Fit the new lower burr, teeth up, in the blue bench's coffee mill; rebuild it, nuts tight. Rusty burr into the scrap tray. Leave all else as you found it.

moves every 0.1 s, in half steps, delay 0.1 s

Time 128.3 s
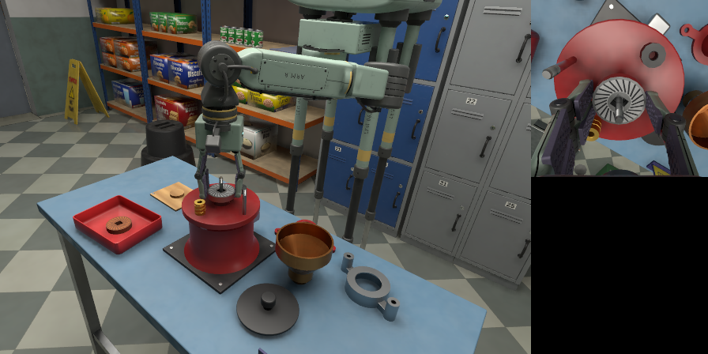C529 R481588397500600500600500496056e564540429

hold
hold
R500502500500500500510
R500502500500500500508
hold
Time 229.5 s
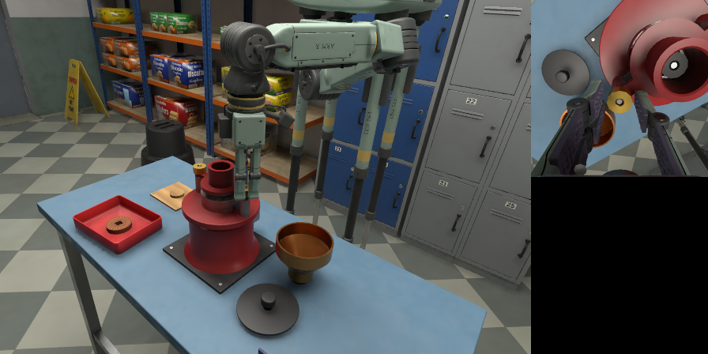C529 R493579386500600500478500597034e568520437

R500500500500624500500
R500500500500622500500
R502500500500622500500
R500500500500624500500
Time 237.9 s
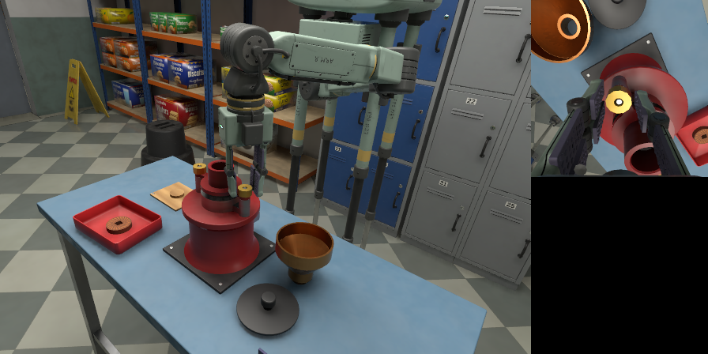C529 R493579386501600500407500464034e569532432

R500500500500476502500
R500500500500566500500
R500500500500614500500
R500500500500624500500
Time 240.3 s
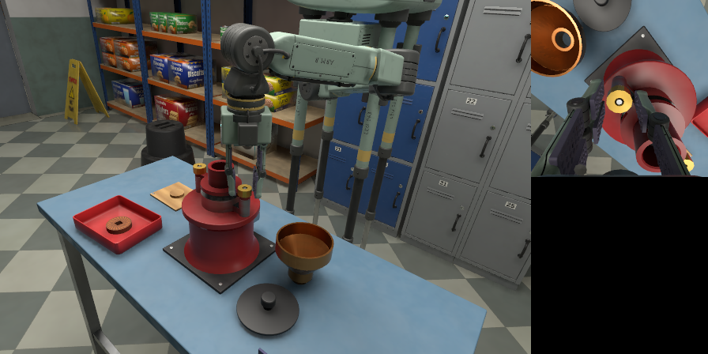C529 R493580386500600500403500475034e570533432

R500498500500394500466
R500500500500478500500
R500500498500566500500
R500502500500614500500
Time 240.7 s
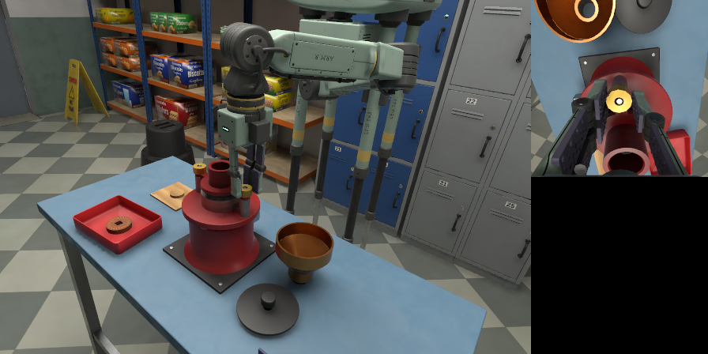C529 R493579386501600500421500438027e569530433

R500500500500622500500
R502500500500624500500
R500500500500616500500
R500502500500574500500
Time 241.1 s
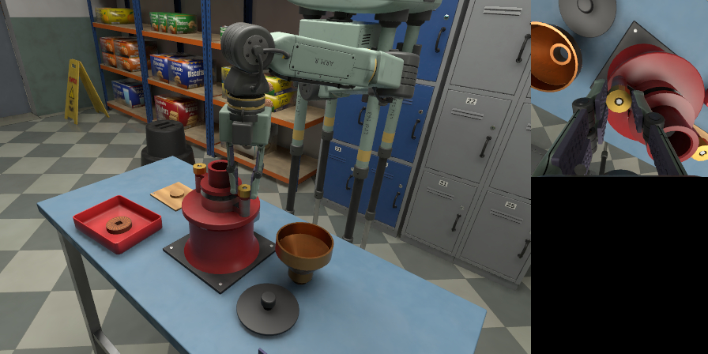C529 R493579386500600500402500521026e570535432

R500500500500528500500
hold
hold
R500500500500546500500
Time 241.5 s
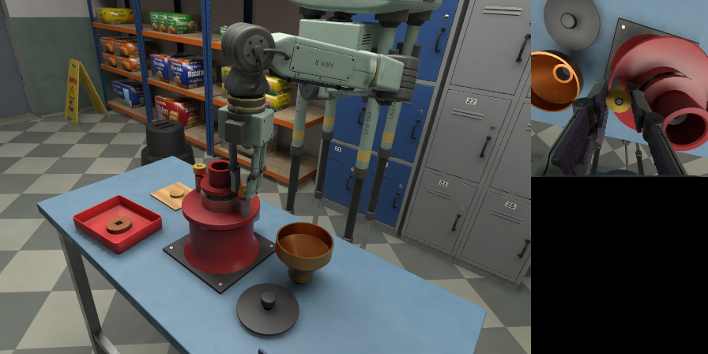C529 R493579386500600500409500542026e570536431

R500500500500586500500
R500502500500570500500
hold
hold
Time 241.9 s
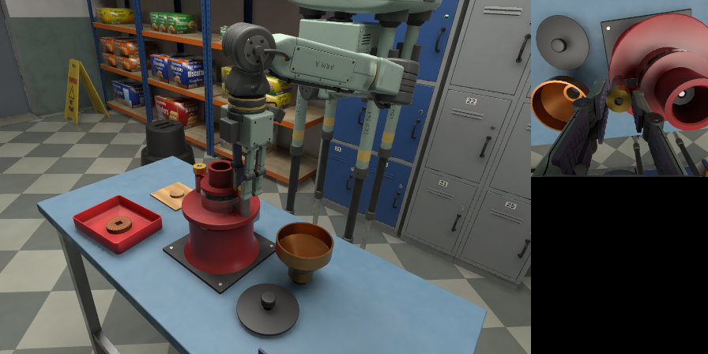C529 R493579386500600500433500574026e570538431

hold
R498500500500452500510
R498500500500402500508
R500500500500378500500
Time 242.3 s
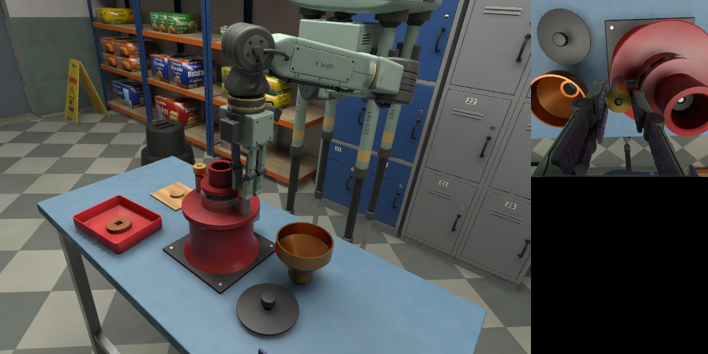C529 R493579386500600500419500559030e570537431

R502500500500378500500
R500500500500380500500e500476506
R500500498500380500500
R500500500500380500500
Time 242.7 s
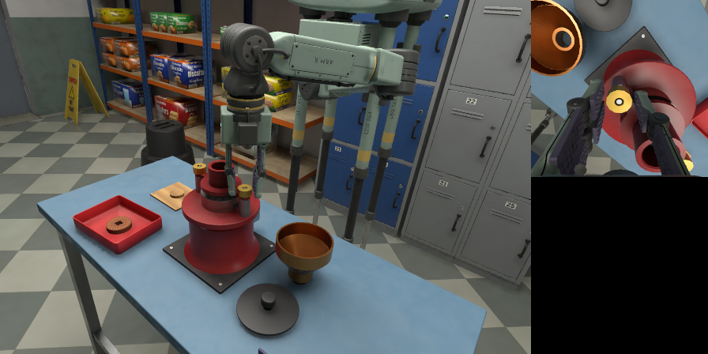C529 R493579386501600500401501485034e569533432

R500500500500394502466
R500500500500476502500
R502500500500564500500
R500500500500614500500
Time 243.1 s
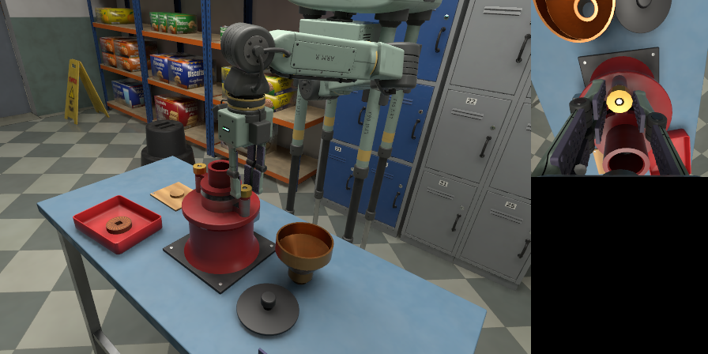C529 R493579386500600500422500437027e570530433

R500500500500626500500
R500500500500624500500
R500500500500614500500
R500500500500576500500
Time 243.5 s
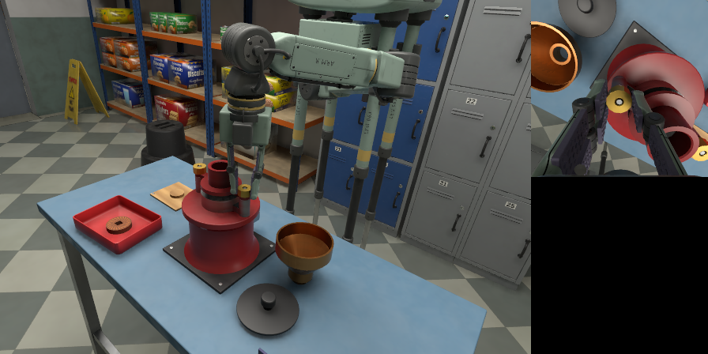C529 R493579386500600500402500520026e570534432

hold
hold
hold
R500500500500546500500
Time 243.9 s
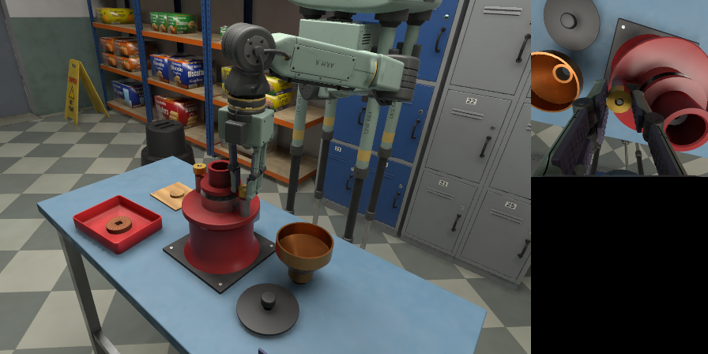C529 R493579386500600500409500542026e570536431

R500500500500586500500
R500500500500568500500
R500500500500526498500
hold
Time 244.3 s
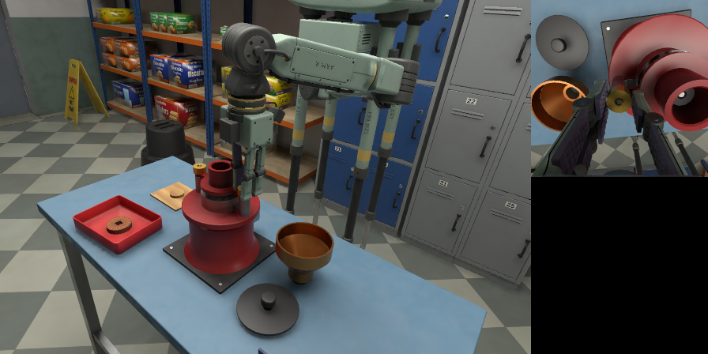C529 R493579386500600500433500575026e570537431

hold
R500500500500450500510
R500500500500402500508
R500500500500380500500
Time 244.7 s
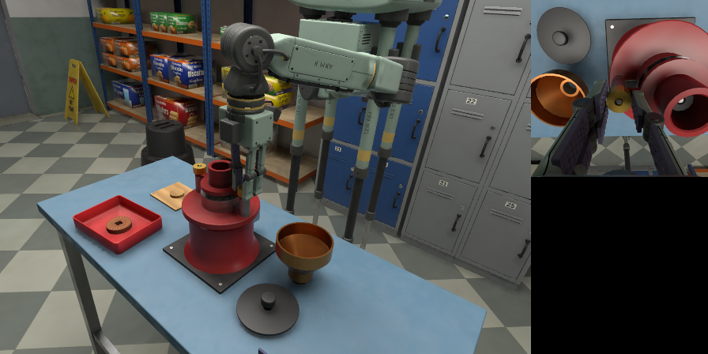C529 R493579386501600500425500566026e569537431

R500500500500376500500
R500500500498380500500
R500500500500380500500
R500500500500380502500
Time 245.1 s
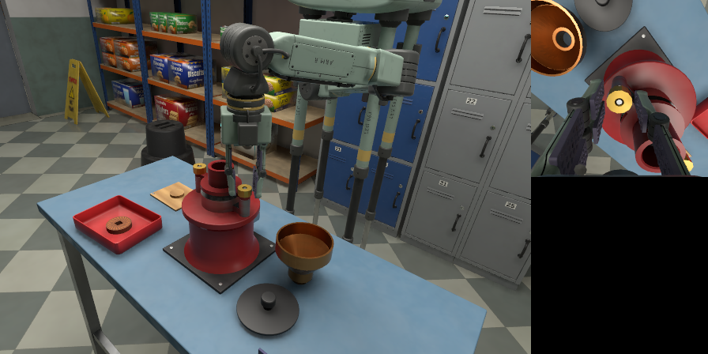C529 R493579386501600500403501474034e569533432

R500500498500396500466
R500500500500478500500
R500500500500566500500
R500500500500614500500
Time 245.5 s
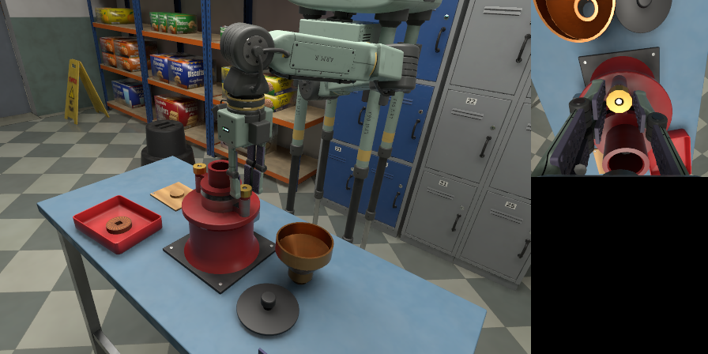C529 R493579386500600500422500438028e569531433

R500500500500624500500
R500500500500624500500
R500500500500616500500
R500500500500572500500
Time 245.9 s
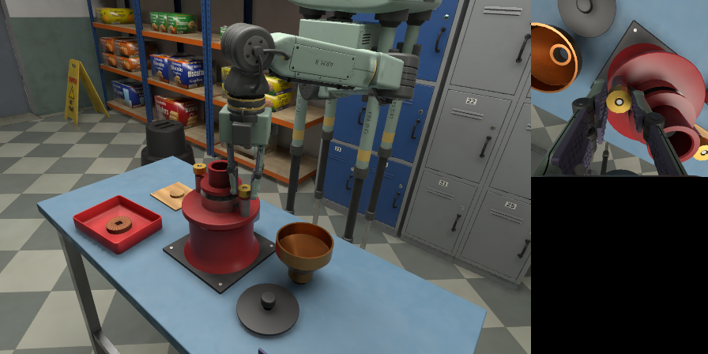C529 R493579386500600500402500521026e569535432

R500500500500528500500
hold
R500500500500500500500
R500500500500508500500
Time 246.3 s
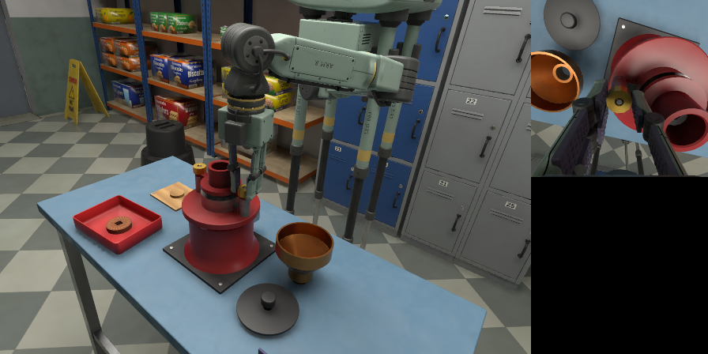C529 R493579386500600500409500542026e569536431

R500500500500546500500
R500500500500580500500
R500500500500564500500
hold
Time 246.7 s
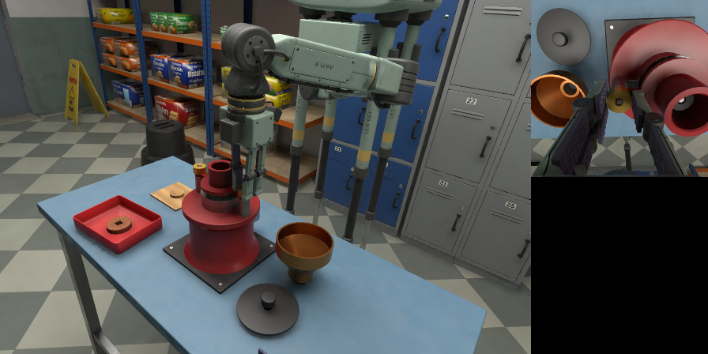C529 R493579386500600500426500567026e569537431

hold
hold
R500500500500452500510
R500500500500402500508
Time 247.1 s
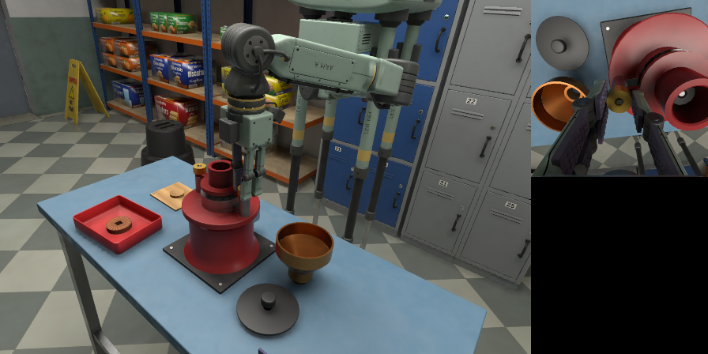C529 R493579386500600500432500573026e569538431

R500500500500380500500
R500500500500378500500
R500500500500378500500e501476508
R500500500500380500500
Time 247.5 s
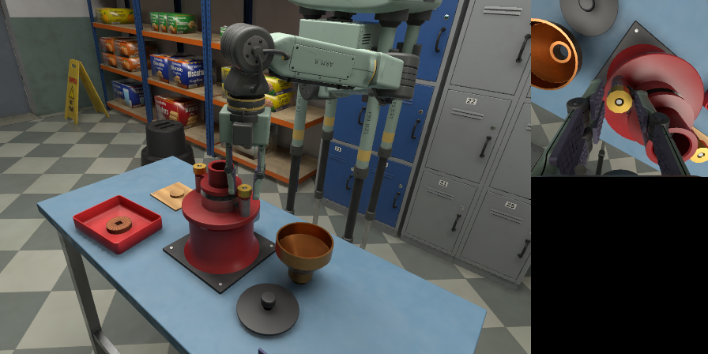C529 R493580386500600500400500496034e569535432

R500498500500380500500
R500498500500394500466
R500500500500474500500
R500500500500566500500
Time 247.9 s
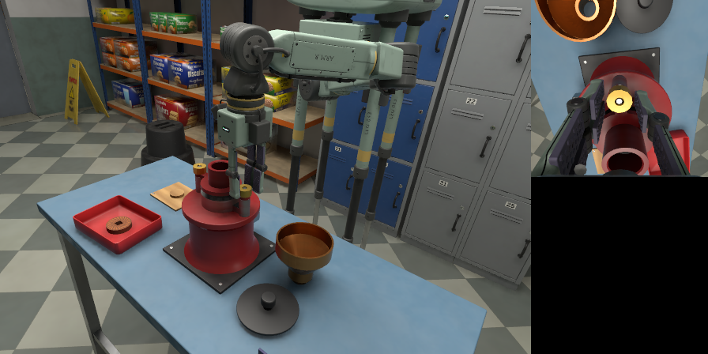C529 R493579386501600500430501428032e569530433

R500502500500614500500
R500500500500622500500
R500500500500622500500
R500500500500618500500
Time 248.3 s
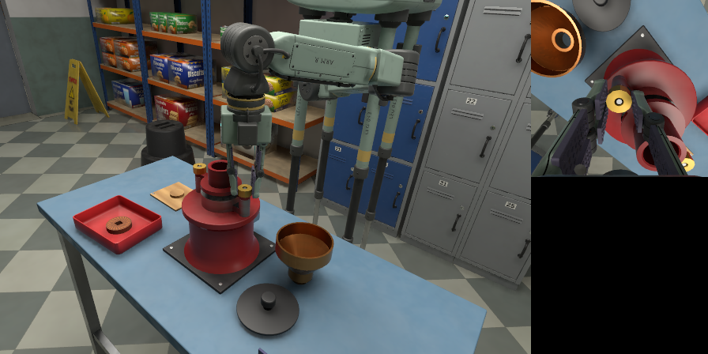C529 R493579386500600500400500498026e569533432

R500500500500574500500
R500500500500528500500
hold
hold
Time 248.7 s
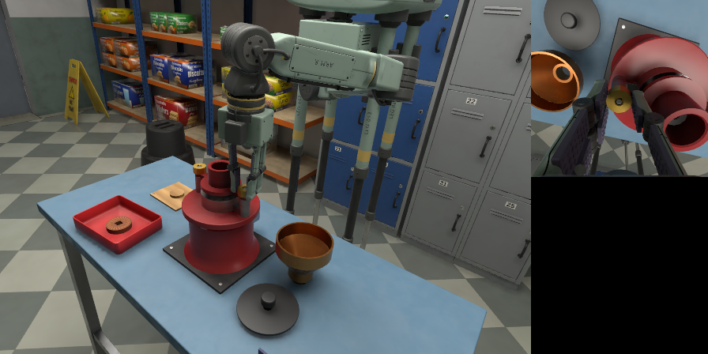C529 R493579386500600500409500542026e569536431

R500500500500546500500
R500500500500586500500
R500500500500568500500
hold
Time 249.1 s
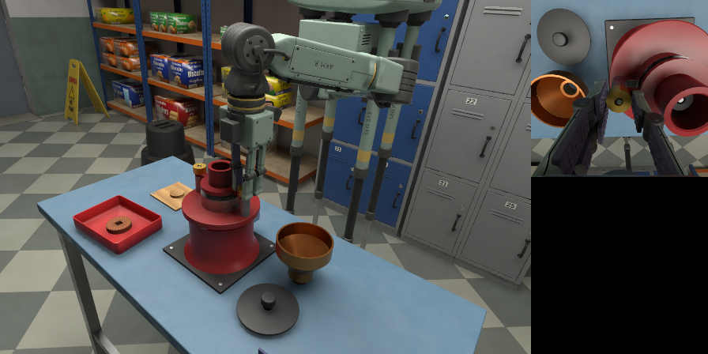C529 R493579386500600500426500567026e569537431

hold
hold
R500500500500452500510
R500500500500402500508
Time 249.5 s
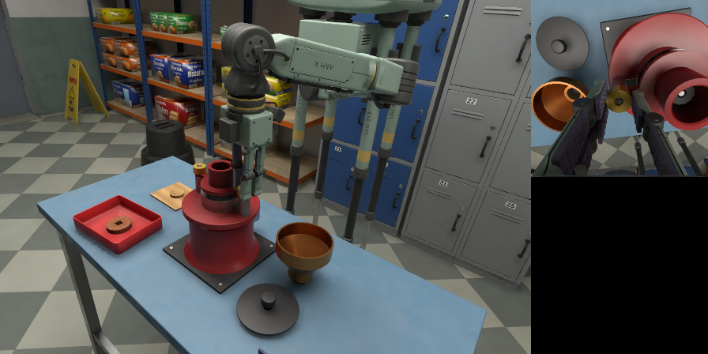C529 R493579386500600500432500573026e569538431

R500500500500378500500
R500500500500380500500
R500500500500380500500
R500500500500378500500
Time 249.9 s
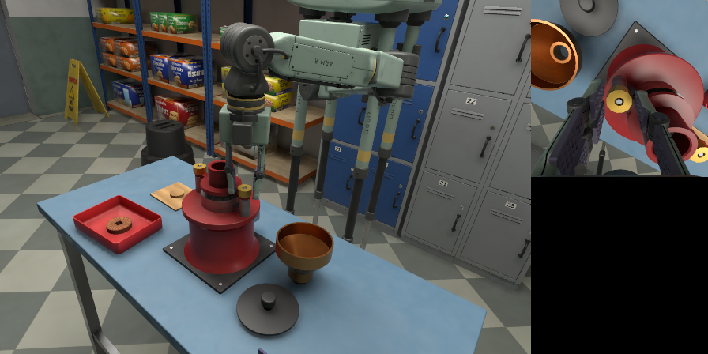C529 R493579386500600500400500507034e569535432

R500500500500378500500
R500500498500396500466
R500500500500478502500
R500500500500566500500
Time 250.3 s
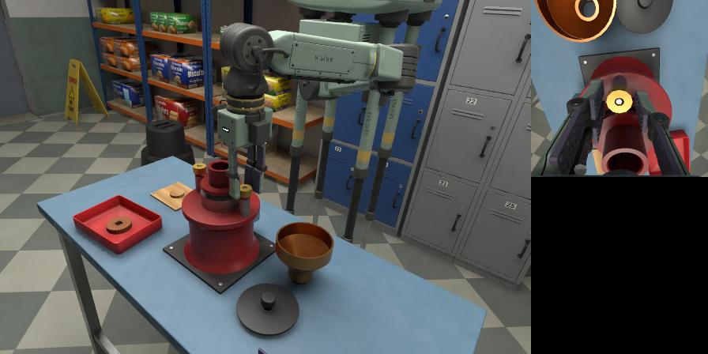C529 R493579386501600500428501431034e569531433

R502500500500614500500
R500500500500624500500
R500500500500622500500
R500500500500618500500
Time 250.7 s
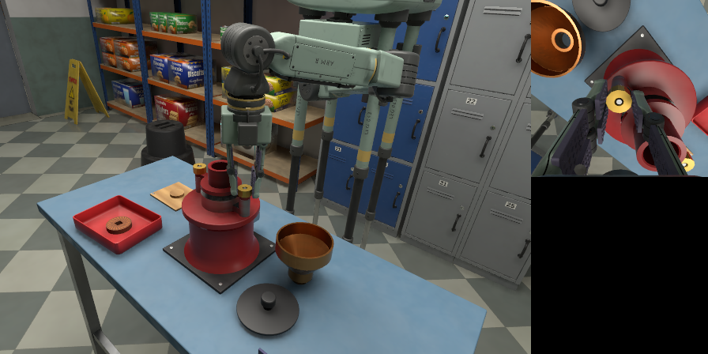C529 R493579386500600500400500498026e570534432

R500500500500576500500
hold
R500500500500504500500
hold
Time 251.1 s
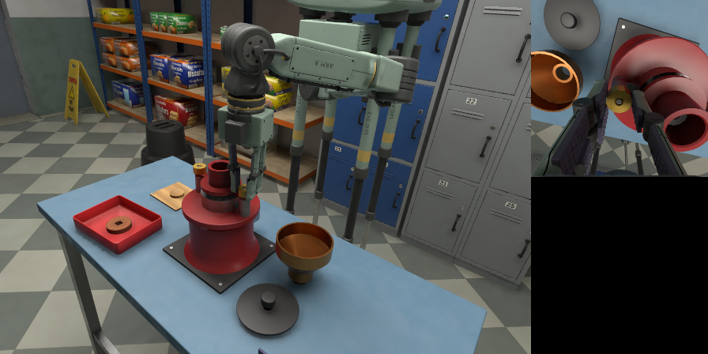C529 R493579386500600500409500542026e569537431

hold
R500500500500546500500
R500500500500586500500
R500500500500568500500
hold
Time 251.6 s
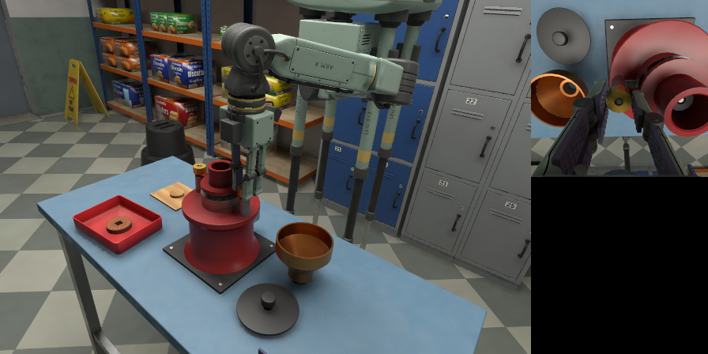C529 R493579386500600500430500572026e569538431

hold
hold
R500500500500452500510
R500500500500402500508
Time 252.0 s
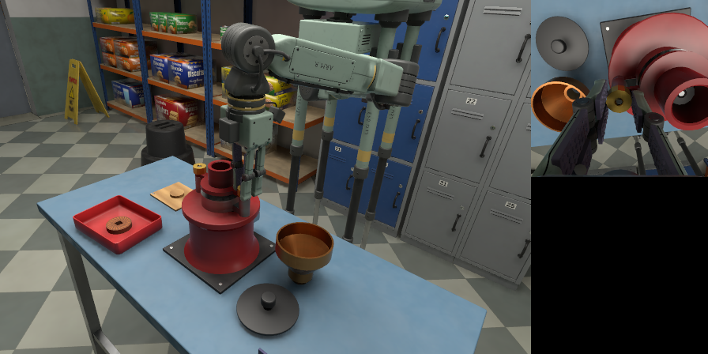C529 R493579386500600500431500573026e569538431

R500500500500382500500
R500500500500380500500
R500500500500376500500e500476506
R500500500500378500500
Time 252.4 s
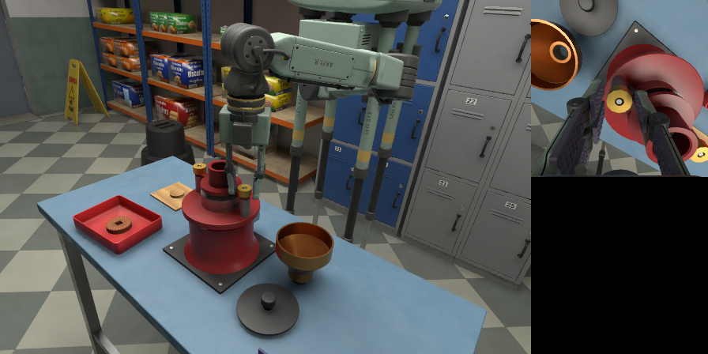C529 R493579386500600500400500507034e569535432

R500500500500378500500
R500500498500396500466
R500500500500478500500
R500500500500566500500
